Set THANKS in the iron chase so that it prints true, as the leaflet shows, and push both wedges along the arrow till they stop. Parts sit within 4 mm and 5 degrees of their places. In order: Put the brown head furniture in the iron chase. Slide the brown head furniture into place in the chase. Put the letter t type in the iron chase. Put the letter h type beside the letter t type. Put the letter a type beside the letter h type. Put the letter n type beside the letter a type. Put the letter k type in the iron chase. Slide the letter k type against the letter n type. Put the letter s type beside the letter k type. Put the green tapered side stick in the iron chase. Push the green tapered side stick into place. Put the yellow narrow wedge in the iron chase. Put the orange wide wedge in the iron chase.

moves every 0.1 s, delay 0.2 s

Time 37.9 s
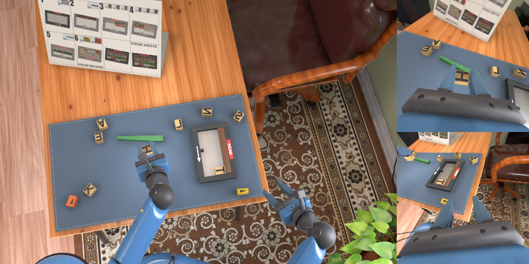C572 R561843315455557568584500555046e543823210 L463844351473553581595501532033e437823235

L553503494500506500500
L553504494499506500500
L554504494499506500500
L553504494500505500500
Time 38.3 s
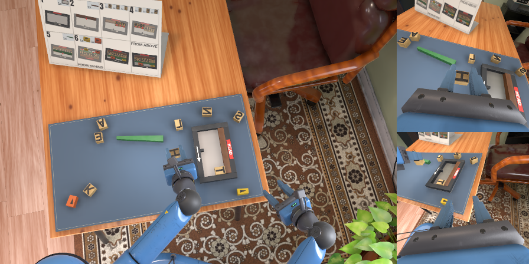C572 R561843315455557568584500555046e543823210 L487845348480552583597501523033e441823242

L550505494500504499500
L546506494499504499500
L537507495
L526506497500502500500
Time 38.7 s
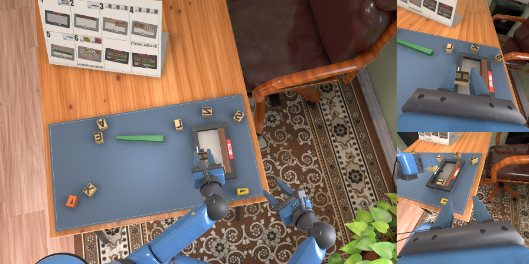C572 R561843316455557568584500555046e543823210 L509846345486553584599500517033e451823249

L515505498
L507505499
L503505500
L501506500
